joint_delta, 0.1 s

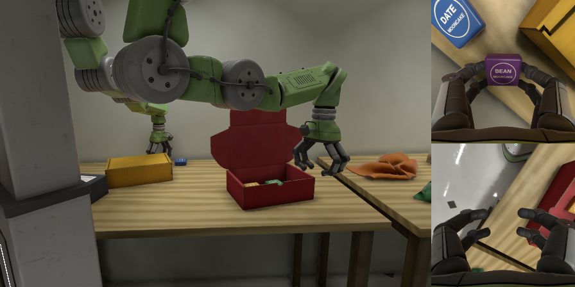R joints 14 -16 85 28 46 -129 -48, 479 -298 150, -9 1 -100, 17 99 0, 45, tips 18 -31 131, 18 30 131, -18 31 130, -18 -31 130. L joints 34 27 34 17 23 -91 0, 525 513 35, -1 7 -100, -99 -10 0, 53, tips 18 34 146, 18 -35 146, -18 -34 146, -18 34 146. Torso joints 757. Base. Camera -217 -563 402, 71 66 -23, 68 -74 -3

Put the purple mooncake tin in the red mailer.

R500499501501500500500501t500500500i500500499m500500500r500500500 L499433639508546394539485t500487497i500519496m500519496r500481496 B500500500
